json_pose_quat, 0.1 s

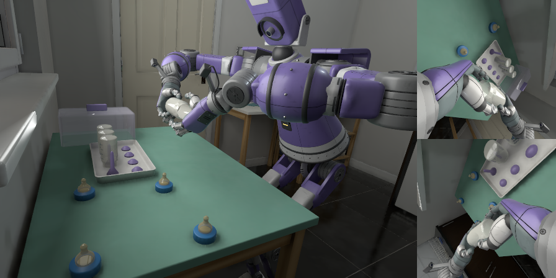R 486 -27 1000, -1 100 0, 42 0 -91, 44, tips 15 16 124, 24 74 125, 6 75 126, -10 43 56. L 485 32 1001, 1 -100 0, -43 0 90, 70, tips 15 -4 125, 24 -89 126, 7 -89 126, -10 -40 66. Base. Camera 750 676 1142, -46 -83 -30, -88 47 7
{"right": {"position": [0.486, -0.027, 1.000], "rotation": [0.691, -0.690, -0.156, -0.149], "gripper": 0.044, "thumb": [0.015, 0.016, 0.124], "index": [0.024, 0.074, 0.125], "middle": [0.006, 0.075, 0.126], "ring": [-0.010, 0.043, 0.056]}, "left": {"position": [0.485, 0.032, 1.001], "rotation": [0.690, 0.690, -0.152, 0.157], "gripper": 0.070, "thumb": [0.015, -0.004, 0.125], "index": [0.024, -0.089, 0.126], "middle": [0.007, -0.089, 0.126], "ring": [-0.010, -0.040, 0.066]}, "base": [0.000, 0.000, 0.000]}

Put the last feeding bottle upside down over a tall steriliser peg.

{"right": {"position": [0.486, -0.033, 1.000], "gripper": 0.029, "thumb": [0.015, 0.029, 0.122], "index": [0.023, 0.069, 0.124], "middle": [0.006, 0.067, 0.124], "ring": [-0.010, 0.042, 0.056]}, "left": {"position": [0.486, 0.038, 1.001], "gripper": 0.071, "thumb": [0.015, -0.004, 0.124], "middle": [0.007, -0.090, 0.126], "ring": [-0.010, -0.041, 0.066]}}
